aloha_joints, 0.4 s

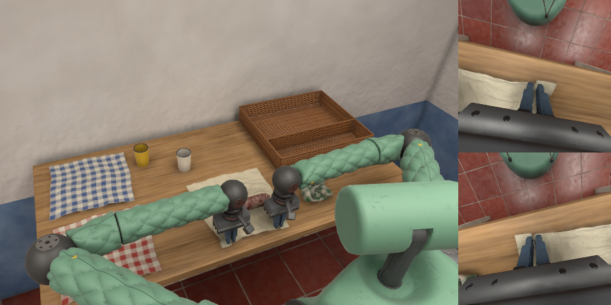R joints 82 49 -90 136 -98 89 -88, 522 -131 13, 0 0 -100, 10 100 0, 7. L joints 86 38 -94 130 84 -87 86, 541 48 13, 0 0 -100, 10 99 0, 8. Torso joints 536. Base. Camera -130 466 1019, 67 -40 -63, -48 -87 4
[1.505, 0.667, -1.636, 2.274, 1.458, -1.524, 1.508, 0.08, 1.438, 0.858, -1.571, 2.371, -1.712, 1.561, -1.528, 0.06, 0.536, 0.000, 0.000, 0.000]

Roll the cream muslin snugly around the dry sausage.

[1.502, 0.657, -1.637, 2.272, 1.454, -1.524, 1.515, 0.07, 1.436, 0.849, -1.572, 2.368, -1.713, 1.562, -1.523, 0.04, 0.535, 0.000, 0.000, 0.000]
